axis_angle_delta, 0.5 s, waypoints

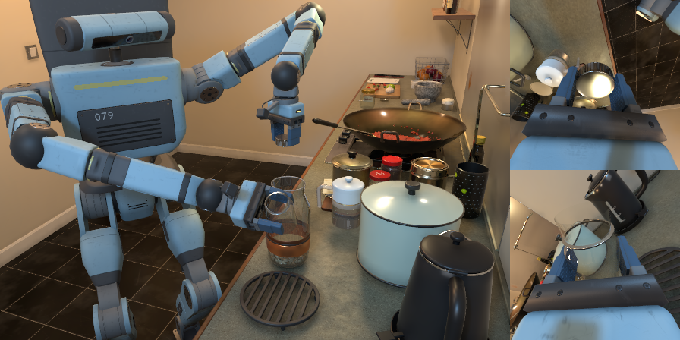R 761 223 207, 72 69 -8, 53 -62 -57, 63. L 487 376 269, 0 0 -100, -96 -26 0, 52. Camera 1445 -132 640, -84 36 -40, 41 91 -3

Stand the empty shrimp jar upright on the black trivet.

right position: 2.8 -2.0 -8.0; rotation: -0.66 -0.75 -0.03 30.3; gripper: 5.3
left position: 1.7 -0.9 -16.4; rotation: -0.47 -0.88 -0.06 0.4; gripper: 4.2
